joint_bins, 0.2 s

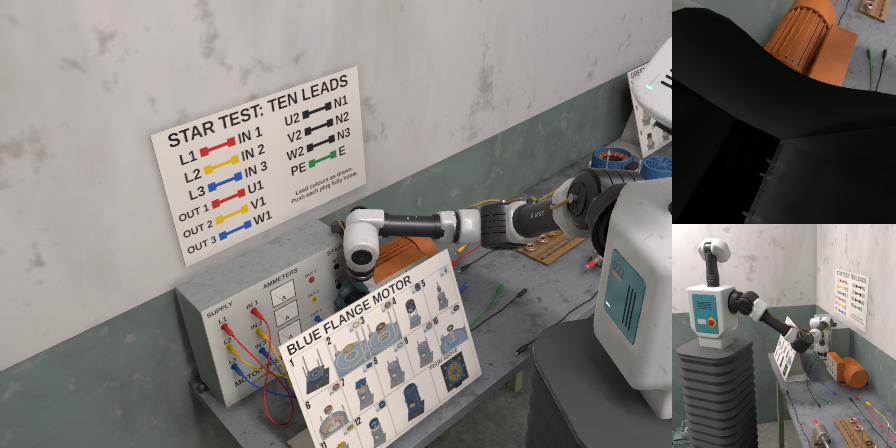R joints 12 52 84 -143 93 -29, 437 -487 92, 60 4 -80, -71 -44 -55, 0, tips 18 35 106, 20 56 109, 6 45 62, -10 43 55, -23 42 50. Torso joints 448. Base. Camera 482 624 1004, -4 -85 -52, -99 10 -9

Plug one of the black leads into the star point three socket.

123 133 136 134 129 134 19 128 123 129 128 134 128 128 128 129 128 128 129 128 128 129 128 128 128 128
